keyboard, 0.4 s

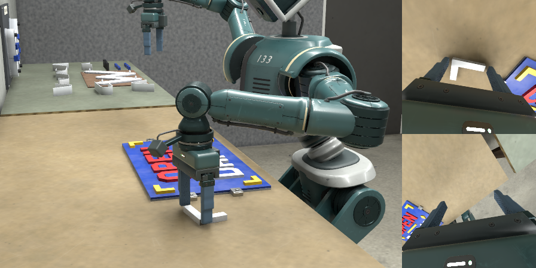R -158 192 1899, 0 100 0, 25 0 97, 110. L -12 401 1008, 0 100 0, -43 0 90, 88. Base. Camera 422, 0 25 97, 100 0 0

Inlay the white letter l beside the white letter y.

L> f1 x19
